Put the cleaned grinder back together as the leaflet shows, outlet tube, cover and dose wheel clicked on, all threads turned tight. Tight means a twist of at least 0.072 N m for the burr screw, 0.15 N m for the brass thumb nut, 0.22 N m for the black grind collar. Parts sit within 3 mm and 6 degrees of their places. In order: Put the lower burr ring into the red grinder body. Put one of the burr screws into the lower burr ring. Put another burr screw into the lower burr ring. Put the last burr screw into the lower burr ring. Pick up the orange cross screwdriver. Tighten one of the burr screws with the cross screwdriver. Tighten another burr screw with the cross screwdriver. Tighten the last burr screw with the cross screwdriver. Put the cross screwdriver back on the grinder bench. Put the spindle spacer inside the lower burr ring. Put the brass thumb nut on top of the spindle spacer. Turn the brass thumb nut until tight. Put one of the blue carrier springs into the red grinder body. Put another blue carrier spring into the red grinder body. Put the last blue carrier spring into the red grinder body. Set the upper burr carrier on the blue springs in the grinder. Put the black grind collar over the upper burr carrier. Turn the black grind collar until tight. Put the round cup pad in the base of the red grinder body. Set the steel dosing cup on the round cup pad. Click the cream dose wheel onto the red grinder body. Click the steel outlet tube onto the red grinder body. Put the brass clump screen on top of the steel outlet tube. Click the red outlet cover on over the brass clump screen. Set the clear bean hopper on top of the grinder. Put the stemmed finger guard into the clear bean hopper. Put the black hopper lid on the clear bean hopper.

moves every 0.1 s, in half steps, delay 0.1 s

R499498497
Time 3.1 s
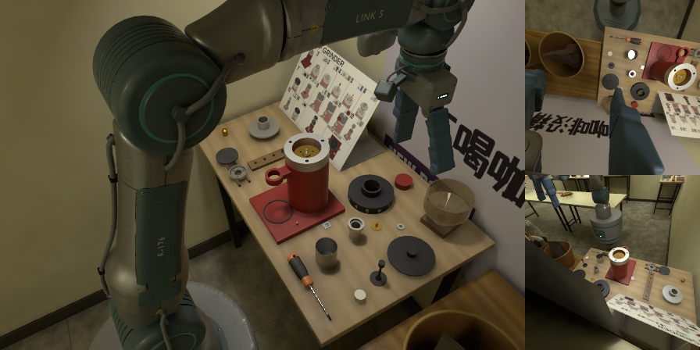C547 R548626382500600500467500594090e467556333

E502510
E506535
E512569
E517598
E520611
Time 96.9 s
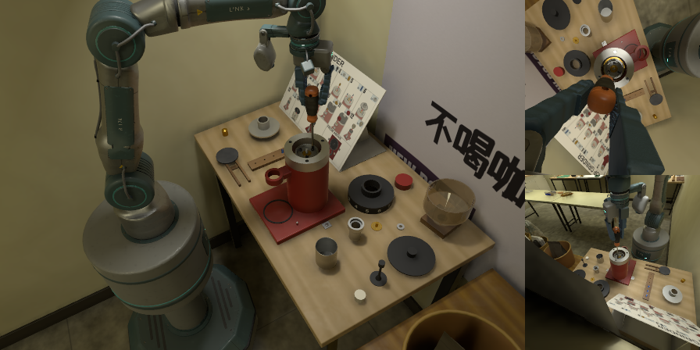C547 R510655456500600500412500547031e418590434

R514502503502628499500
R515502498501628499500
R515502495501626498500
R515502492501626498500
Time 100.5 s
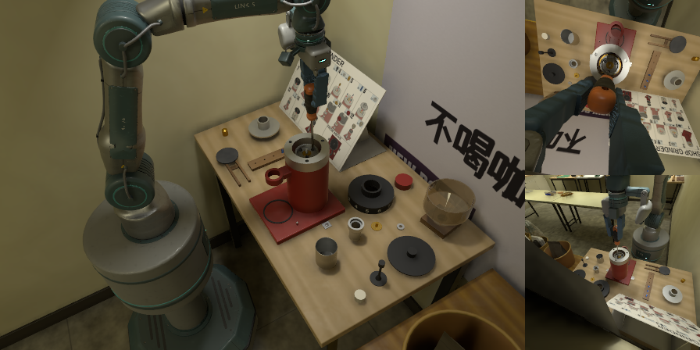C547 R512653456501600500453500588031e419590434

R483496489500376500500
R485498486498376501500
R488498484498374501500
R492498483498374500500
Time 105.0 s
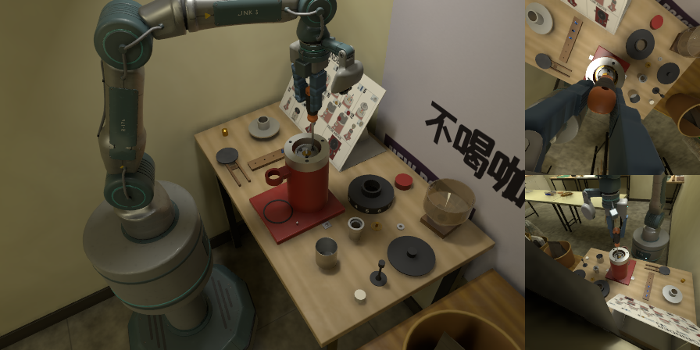C547 R514654448499600499566499425031e421591433

R510490506499406502500
R512498510500380500500
R509498515500376500500
R504496518502376499500
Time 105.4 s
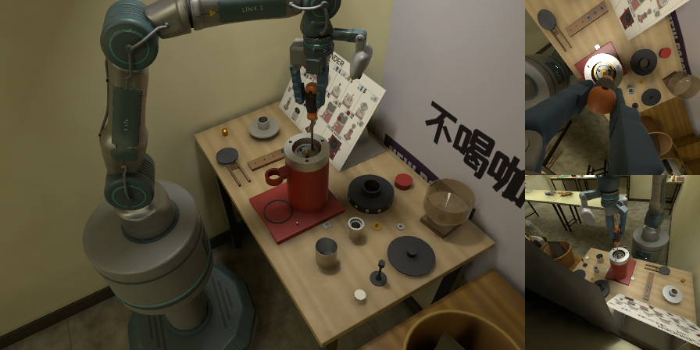C547 R516653450499600498597500478031e423591433

R502496518500374500500
R498498516502374500500
R494498517502376501500
R491498515502376501500
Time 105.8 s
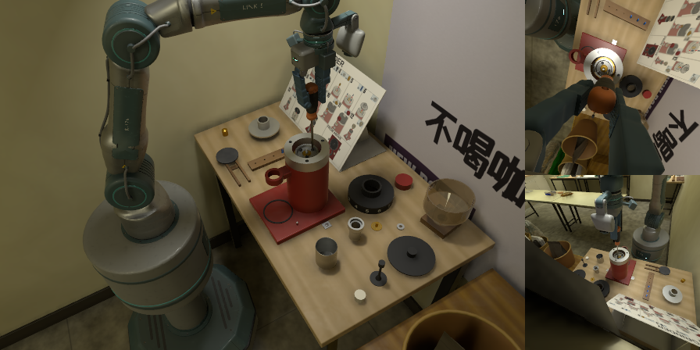C547 R517653454501600499573500568031e423591434

R486498515500374500500
R484498511500374500500
R482498509500374500500
R481496505500376502500
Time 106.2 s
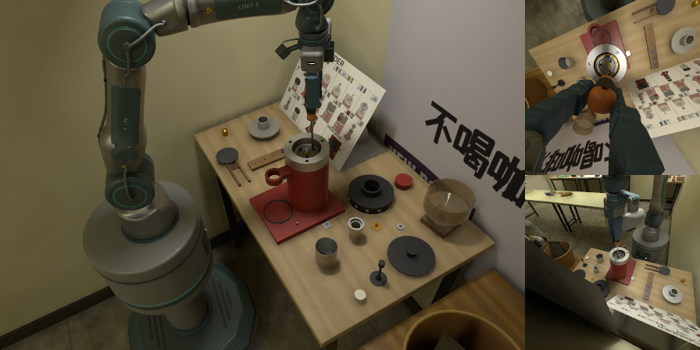C547 R515653456502600500506500600031e422591435

R480498501500374502500
R480498497499374502500
R481498492500374500500
R482496490500376500500
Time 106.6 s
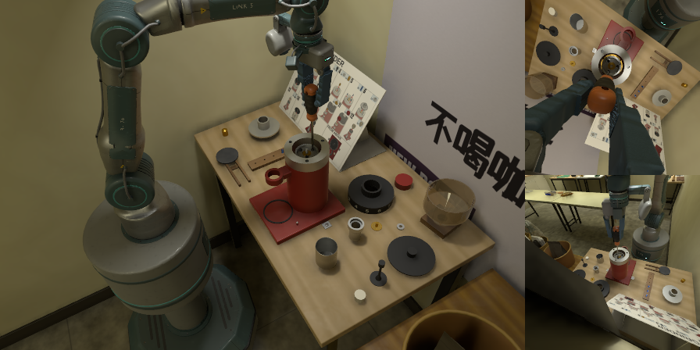C547 R511653456501600501420500560031e418590434

R485498486498374501500
R489498485498374501500
R492498483498374500500
R494496482500374500500
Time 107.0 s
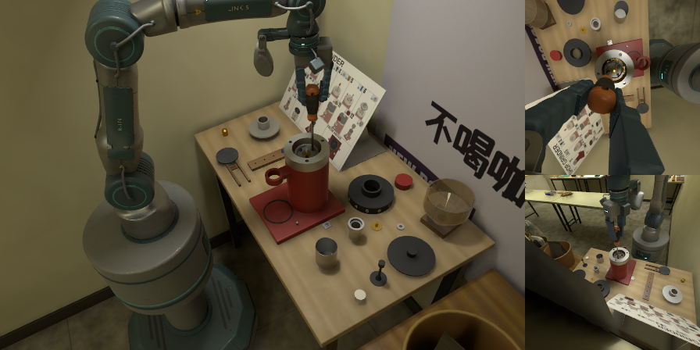C547 R509653453499600501403500477031e417589433

R498496481500382500500
R499498488500424500500
R499498494498468499500
hold
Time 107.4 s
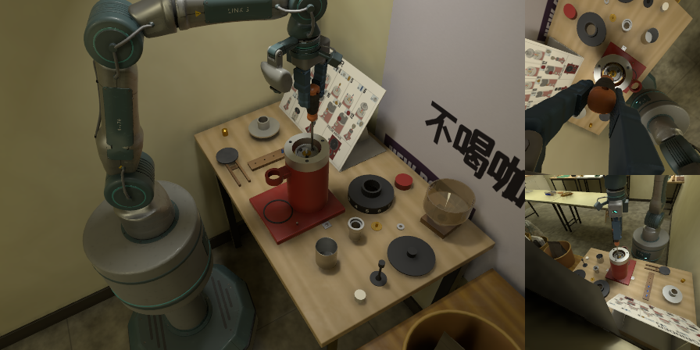C547 R509653450499600501429499430031e417589432

hold
hold
R499498501
R500500503
R500506503
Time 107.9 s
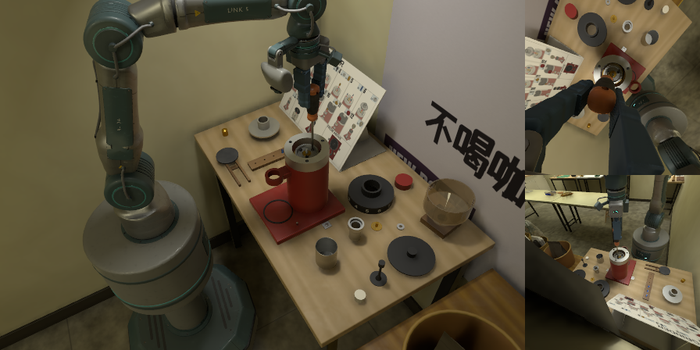C547 R509653451499600500430499429031e417589433

R497510503500506500500
R494508506500546500500
R496502513501592499500
R497502516501620498500
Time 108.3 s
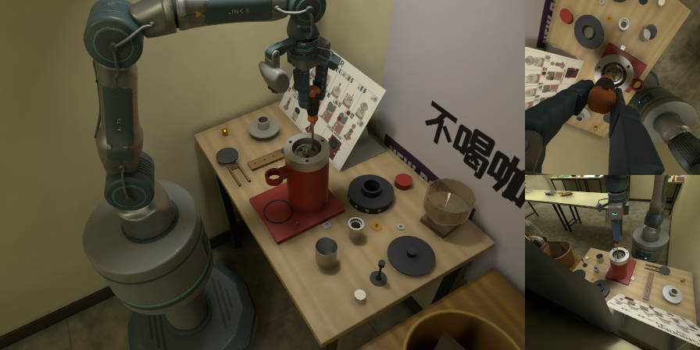C547 R509655452500600500412500453031e416589433

R502500517503626499500
R506500516502626501500
R509500514502626500500
R512502510502626498500
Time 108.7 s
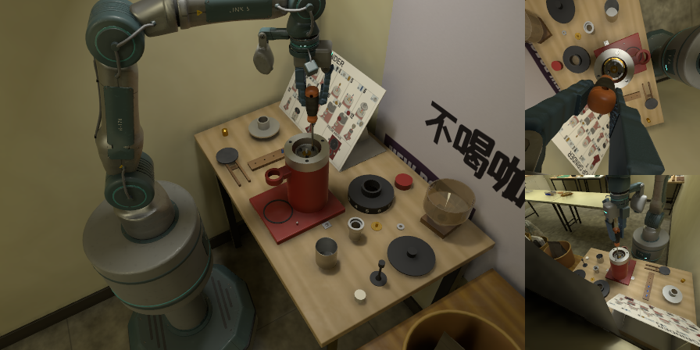C547 R510655455500600500404500527031e417589433

R512502508501626497500
R514502503502626499500
R517502499501626499500
R516502496501626498500
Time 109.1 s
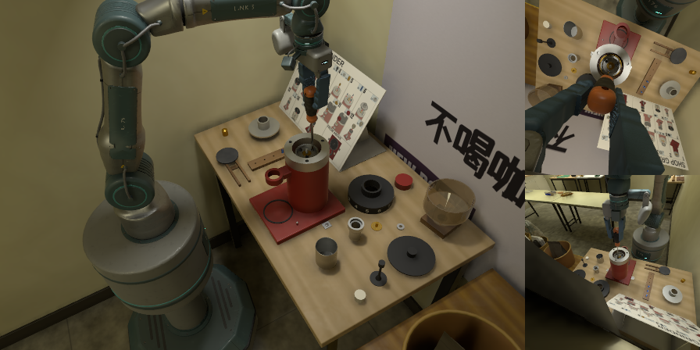C547 R513655456501600500459501591031e419590434

R515502492501626498500
R513502487500626498500
R510502485500626498500
R507502483499626498500
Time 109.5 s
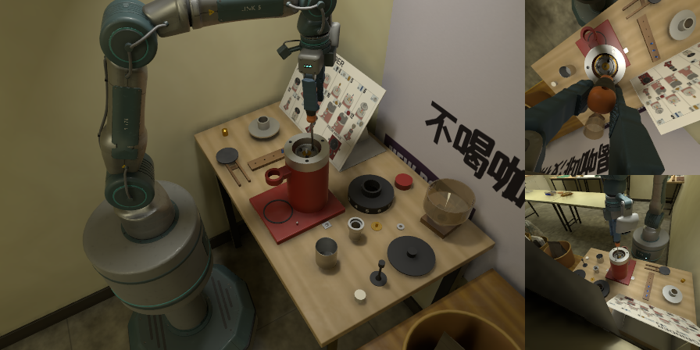C547 R516655455501600499544500590031e422591435

R503502482497626499500
R500502480497626500500
R496502481498626499500
R490502479498626499500
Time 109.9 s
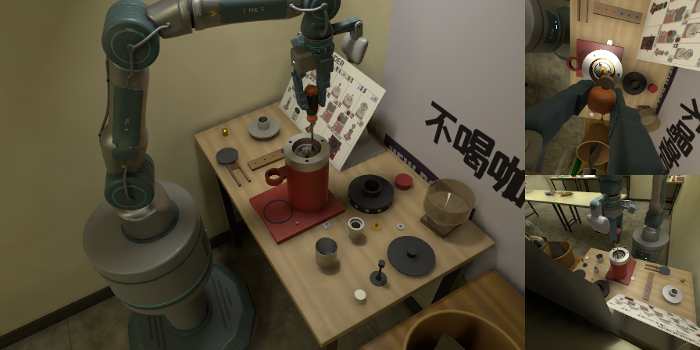C547 R517655452501600499597500524031e424591434

R486500482498626500500
R485502485498626500500
R484500488498618501500
R487500494498576501500
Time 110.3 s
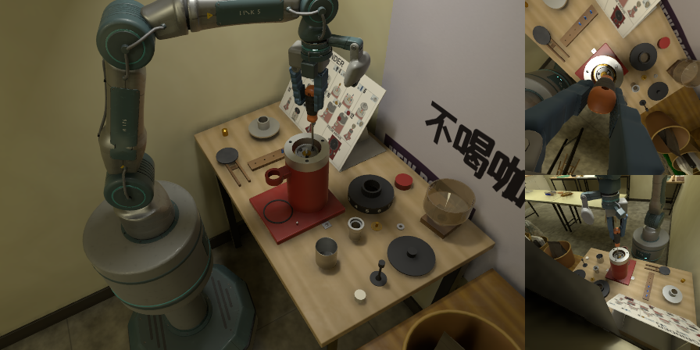C547 R515655449500600499581499441031e422591433

R493500495499532501500
hold
hold
hold
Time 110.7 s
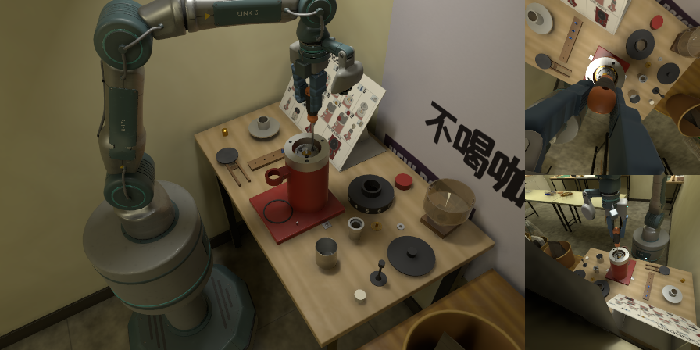C547 R514655448500600499565500424031e421591433

R497492500
R497484500499490502500
R503482503499450502500
R510490506500406500500
R512496510500380500500
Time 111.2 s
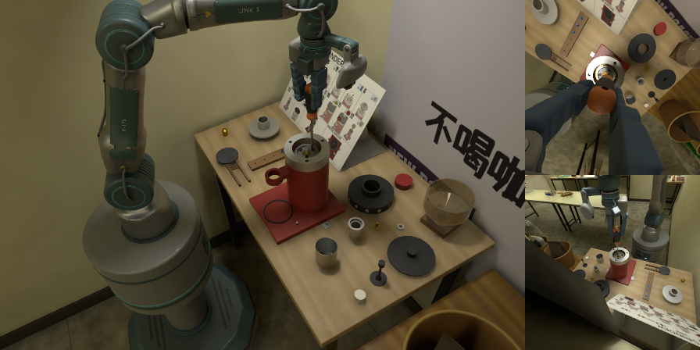C547 R515653449499600498585500448031e423591433

R508498514500376500500
R503498516500376500500
R502498518500376500500
R498498518500374500500
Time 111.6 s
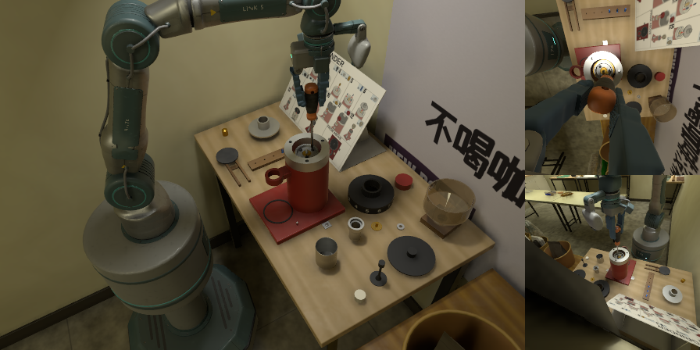C547 R517653451500600498598500521031e424591434

R495498517502374501500
R490496517502374501500
R488496516501376501500
R485498513500376500500
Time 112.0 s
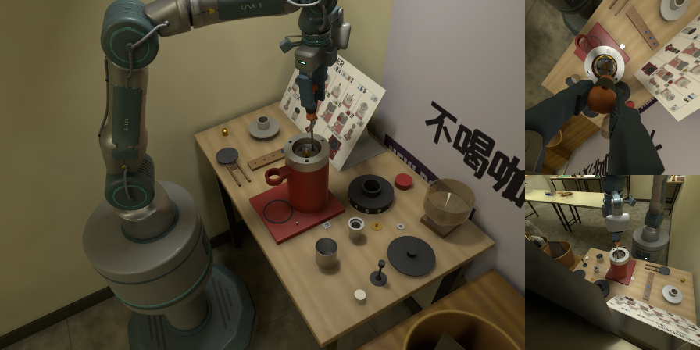C547 R516653455501600499547500588031e423591435

R481498508500374500500
R480498503500374500500
R480498501500374502500
R480498497499374502500
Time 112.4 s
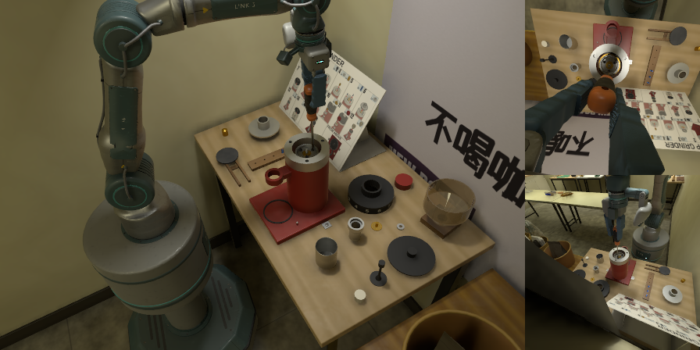C547 R513653456502600500463501593031e420590434

R480496494499374502500
R482496490500376500500
R485498486498376501500
R490498483498374501500
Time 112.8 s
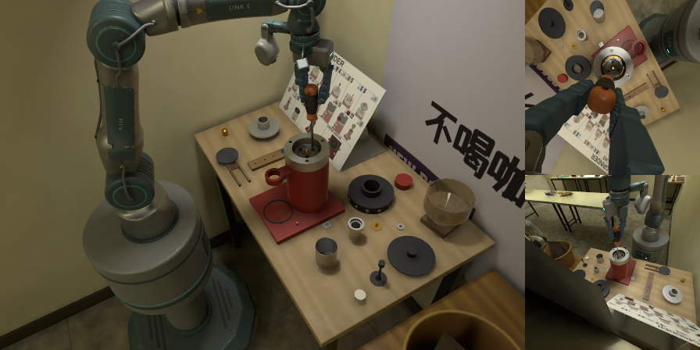C547 R510653455501600501405500532031e417589433

R492498483498374500500
R496498482500374500500
R498498483500382500500
R499498488500422500500
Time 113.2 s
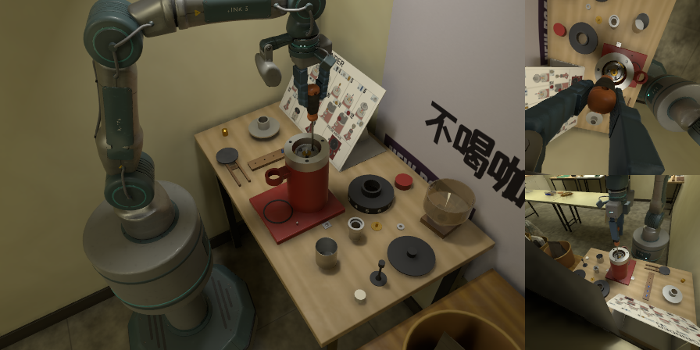C547 R509653452499600501415500448031e416589433

hold
R497496500499494499500
R497496500
hold
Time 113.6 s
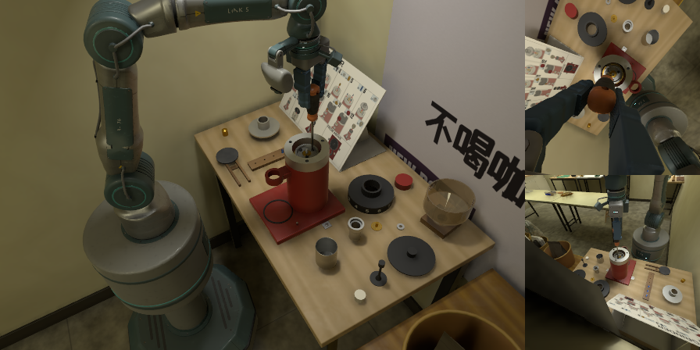C547 R509653451499600500430499429031e417589432

hold
hold
R497504500
R499510501500508500500
R497510508500548500500
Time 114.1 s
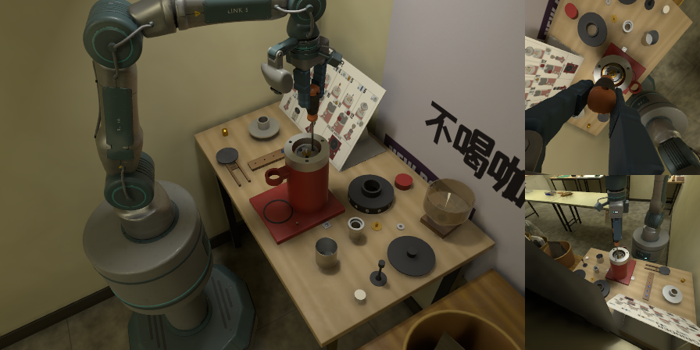C547 R509654451499600500430499429031e416589432

R496504513500592500500
R498500516500620500500
R501500516503626499500
R506500516502626501500
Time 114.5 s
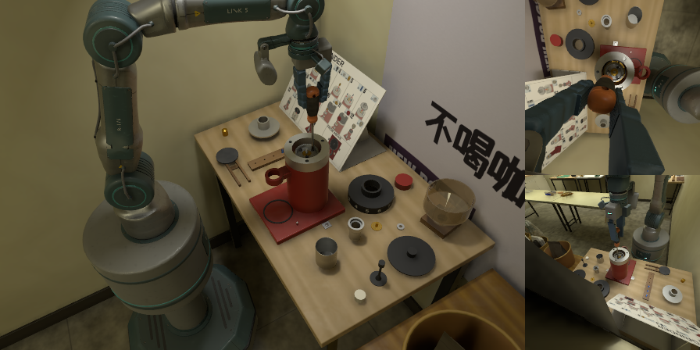C547 R509655453500600500401500484031e416589433

R509502514500624500500
R512502512500626500500
R514502507501626497500
R514500503501626497500
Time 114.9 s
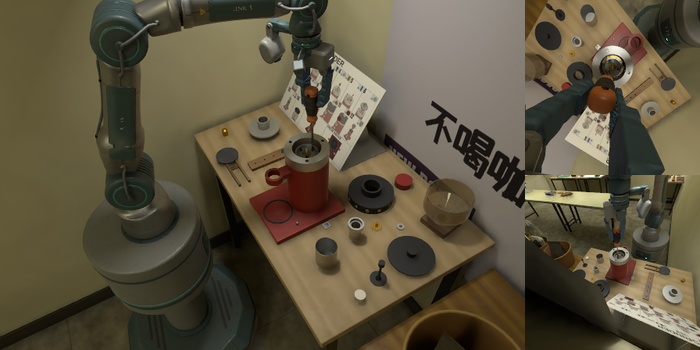C547 R511655456500600500424500566031e418590434

R515500498501626499500
R516502496501626498500
R515502492501626498500
R513502489498626498500
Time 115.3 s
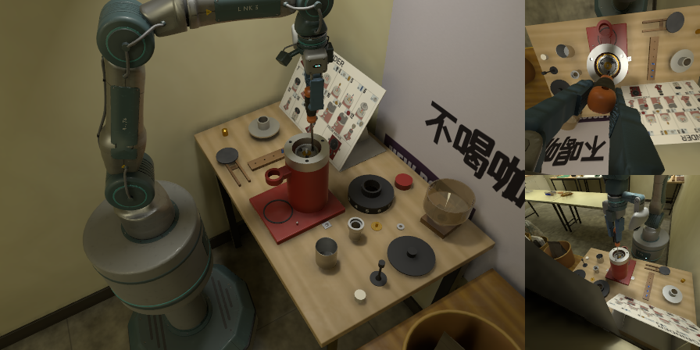C547 R514655456501600500502500600031e421591434

R510502485498626498500
R506502483499626498500
R503502479499626498500
R500502480499624499500
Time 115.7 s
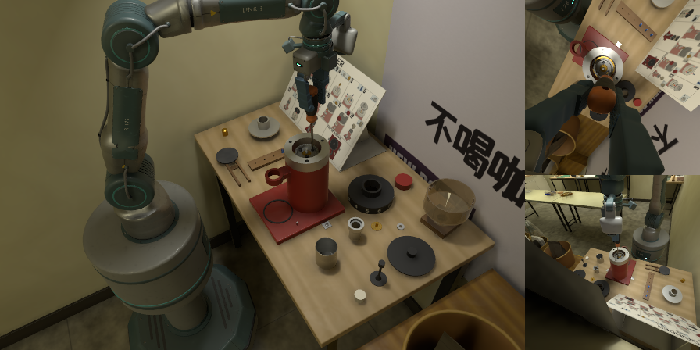C547 R517655453501600499578500563031e423591434

R496502481497624501500
R492502482497626501500
R488500482498626500500
R483500485498626500500
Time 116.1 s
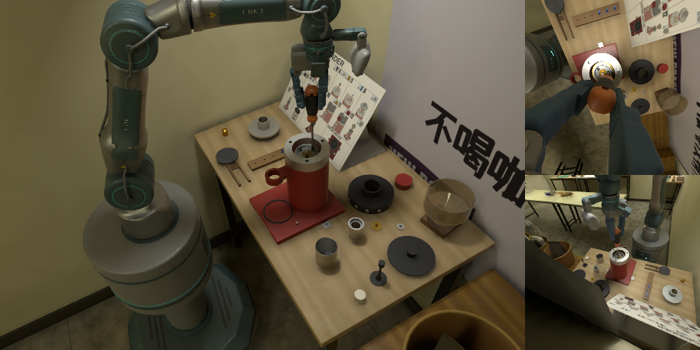C547 R516655450500600499596499471031e423591433

R482500489498618501500
R487500494498578501500
hold
hold
